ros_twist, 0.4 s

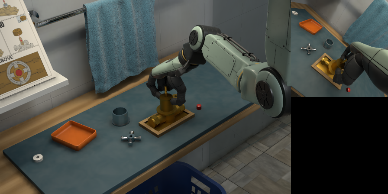R 446 -204 86, 0 0 -100, 98 -19 0, 19, tips 22 29 129, 23 81 131, 8 54 76, -14 51 67. Camera -98 792 814, 45 -72 -53, -87 -50 -6

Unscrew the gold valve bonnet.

twist: {linear: {x: 0.004, y: 0.000, z: 0.000}, angular: {x: -0.01, y: 0.00, z: 1.18}}
gripper: {position: 0.004}
thumb: {thumb_x: 0.000, thumb_y: 0.000, thumb_z: 0.000}
index: {index_x: 0.000, index_y: 0.000, index_z: 0.000}
middle: {middle_x: 0.000, middle_y: 0.000, middle_z: 0.000}
ring: {ring_x: 0.000, ring_y: 0.000, ring_z: 0.000}
